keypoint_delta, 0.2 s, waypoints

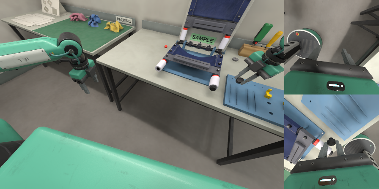R 477 357 385, -13 98 16, 35 19 -92, 28. L -258 397 382, 0 100 0, 27 0 96, 72. Base. Head 15 51. Camera 1291, 0 78 63, 100 0 0

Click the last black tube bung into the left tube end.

R441498509528505487512495539 L500500499500500502500500502 B500500500
